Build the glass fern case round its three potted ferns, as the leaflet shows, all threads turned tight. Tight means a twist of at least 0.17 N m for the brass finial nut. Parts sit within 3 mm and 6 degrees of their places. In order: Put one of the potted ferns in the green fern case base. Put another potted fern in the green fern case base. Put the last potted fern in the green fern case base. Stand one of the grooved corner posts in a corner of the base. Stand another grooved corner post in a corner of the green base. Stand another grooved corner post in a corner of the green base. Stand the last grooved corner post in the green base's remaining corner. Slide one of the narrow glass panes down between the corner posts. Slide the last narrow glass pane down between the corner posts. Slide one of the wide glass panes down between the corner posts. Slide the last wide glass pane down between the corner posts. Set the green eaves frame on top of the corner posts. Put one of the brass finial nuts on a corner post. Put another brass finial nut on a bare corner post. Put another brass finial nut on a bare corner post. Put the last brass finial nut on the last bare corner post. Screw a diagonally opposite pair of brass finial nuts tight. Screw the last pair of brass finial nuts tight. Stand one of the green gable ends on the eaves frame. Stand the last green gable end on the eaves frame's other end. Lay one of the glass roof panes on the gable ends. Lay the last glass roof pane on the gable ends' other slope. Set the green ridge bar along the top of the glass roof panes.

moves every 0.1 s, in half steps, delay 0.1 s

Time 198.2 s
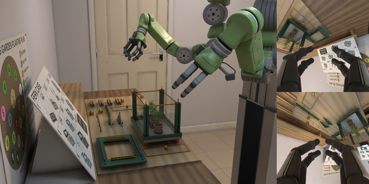C516 R489558627462577448582501442014t518485646i518515647m482515646r482486646e568556634 L533557457442576528457500410052t518534647i518467646m482467646r482534646e607550495

B502513493
hold
hold
hold
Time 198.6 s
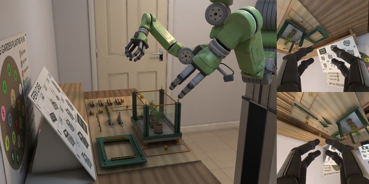C516 R490558627462576448581500441014t518485646i518515647m482515646r482486646e569556632 L532557457442577528456500410052t518534647i518467646m482467646r482534646e606550492

hold
hold
hold
hold
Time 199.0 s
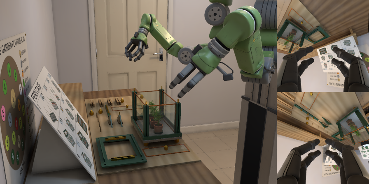C516 R490558627462576448581500441014t518485646i518515647m482515646r482486646e569556632 L532557457442577528456500410052t518534647i518467646m482467646r482534646e606550492

hold
hold
hold
hold
